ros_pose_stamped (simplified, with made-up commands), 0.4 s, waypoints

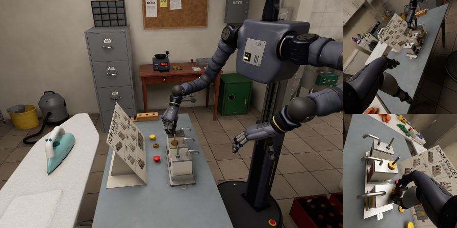R 499 -136 150, 0 0 -100, 80 59 0, 27, tips 15 26 124, 24 69 126, 6 67 125, -10 42 56, -22 41 51. L 419 380 327, 0 0 -100, -57 82 0, 96, tips 15 12 123, 21 -106 124, 4 -106 125, -13 -107 122, -28 -104 102. Base. Camera 934 839 807, -36 -81 -46, -91 41 -2
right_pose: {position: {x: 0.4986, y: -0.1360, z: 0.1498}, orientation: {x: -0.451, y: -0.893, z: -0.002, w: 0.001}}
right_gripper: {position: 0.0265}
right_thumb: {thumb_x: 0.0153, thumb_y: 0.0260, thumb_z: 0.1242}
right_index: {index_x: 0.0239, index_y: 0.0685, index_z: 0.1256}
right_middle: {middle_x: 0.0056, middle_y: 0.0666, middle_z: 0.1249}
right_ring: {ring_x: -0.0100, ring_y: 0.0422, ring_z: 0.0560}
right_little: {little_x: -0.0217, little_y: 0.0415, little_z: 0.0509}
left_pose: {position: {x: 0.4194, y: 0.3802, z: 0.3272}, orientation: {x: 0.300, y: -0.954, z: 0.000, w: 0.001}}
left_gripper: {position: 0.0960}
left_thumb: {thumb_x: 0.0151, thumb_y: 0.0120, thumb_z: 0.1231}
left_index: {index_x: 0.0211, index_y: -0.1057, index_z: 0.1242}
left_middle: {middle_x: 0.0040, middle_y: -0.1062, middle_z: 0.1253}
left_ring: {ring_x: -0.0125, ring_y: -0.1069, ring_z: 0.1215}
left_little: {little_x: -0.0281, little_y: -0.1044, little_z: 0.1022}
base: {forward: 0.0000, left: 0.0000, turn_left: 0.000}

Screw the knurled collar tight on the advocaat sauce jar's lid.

right_pose: {position: {x: 0.4988, y: -0.1355, z: 0.1496}, orientation: {x: -0.396, y: -0.918, z: -0.002, w: 0.002}}
right_gripper: {position: 0.0345}
right_thumb: {thumb_x: 0.0144, thumb_y: 0.0213, thumb_z: 0.1246}
right_index: {index_x: 0.0244, index_y: 0.0729, index_z: 0.1258}
right_middle: {middle_x: 0.0056, middle_y: 0.0711, middle_z: 0.1250}
right_ring: {ring_x: -0.0105, ring_y: 0.0418, ring_z: 0.0565}
right_little: {little_x: -0.0213, little_y: 0.0412, little_z: 0.0510}
left_pose: {position: {x: 0.4194, y: 0.3807, z: 0.3271}, orientation: {x: 0.300, y: -0.954, z: 0.000, w: 0.001}}
base: {forward: -0.0001, left: 0.0000, turn_left: 0.000}
